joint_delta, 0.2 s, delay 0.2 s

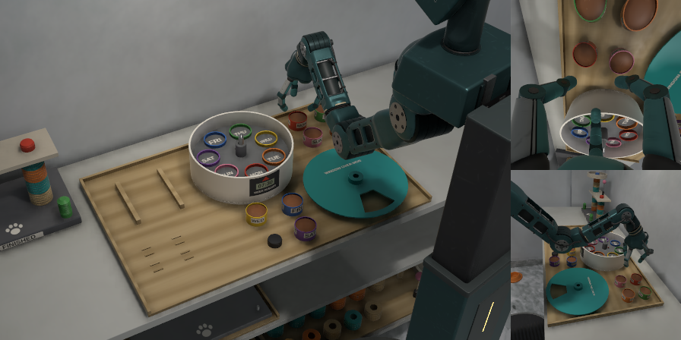R joints 19 38 86 -4 -82 -166, 608 -171 134, 8 7 -99, -85 52 -3, 67, tips 0 -42 152, 36 21 153, -36 21 153. Torso joints 637. Base. Camera -566 960 1333, 57 -48 -67, -64 -77 0

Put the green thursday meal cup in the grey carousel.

R583572258489652503501t500500500i500500500m500500500 B500500500
